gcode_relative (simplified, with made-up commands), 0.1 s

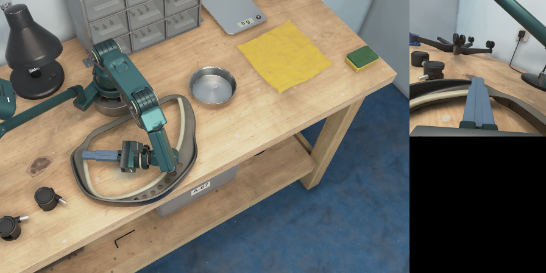R 84 -235 61, -88 -48 -4, -48 87 11, 0. Camera 662 -642 1194, -25 47 -84, 86 51 4

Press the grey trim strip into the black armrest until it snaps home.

G91 G1 X-0.5 Y0.8 Z-1.3 A0.0 B0.0 C0.0 S0.4
